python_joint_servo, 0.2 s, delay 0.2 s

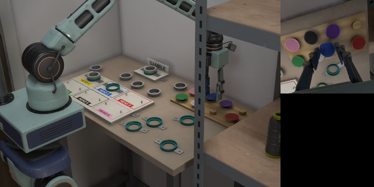R joints 7 51 -21 76 20 56 -34, 599 -206 75, 1 -1 -100, 4 -100 1, 48. Torso joints 399. Base. Camera -537 -1224 876, 54 70 -47, 77 -63 -5
arm.servo_j([0.123, 0.882, -0.371, 1.326, 0.341, 0.980, -0.593])
arm.gripper.move(0.048)
torso.move(0.399)
base.move(0.000, 0.000, 0.000)

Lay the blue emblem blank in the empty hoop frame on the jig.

arm.servo_j([-0.053, 0.724, -0.368, 1.633, 0.322, 0.840, -0.483])
